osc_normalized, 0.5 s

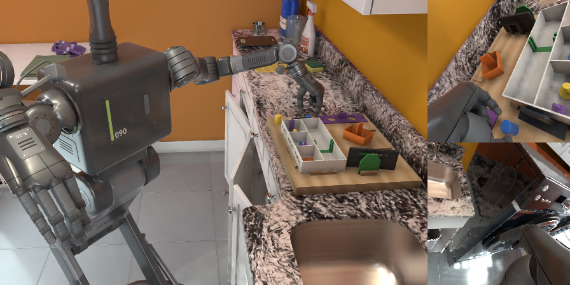R 349 -361 1265, 0 0 -100, 100 0 0, 96, tips 15 -12 123, 21 106 124, 4 106 125, -13 107 122, -28 104 102. L 223 660 993, 0 0 -100, -99 -13 0, 22, tips 15 -21 124, 15 -72 126, 6 -44 75, -10 -40 66, -21 -39 60. Base. Camera 819 -566 1663, -55 65 -52, 76 65 0

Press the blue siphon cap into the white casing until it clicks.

[0.000, 0.000, 0.000, 0.000, 0.000, 0.000, -1.00, 0.000, 0.000, 0.000, 0.000, 0.000, 0.000, 0.000, 0.000, 0.000, 0.000, 0.000, 0.000, 0.000, 0.000, 0.000, 0.002, -0.001, -0.104, 0.000, 0.000, 0.000, 0.56, 0.000, 0.000, 0.000, 0.000, 0.000, 0.000, 0.000, 0.000, 0.000, 0.000, 0.000, 0.000, 0.000, 0.000, 0.000, 0.000, 0.000, 0.000]
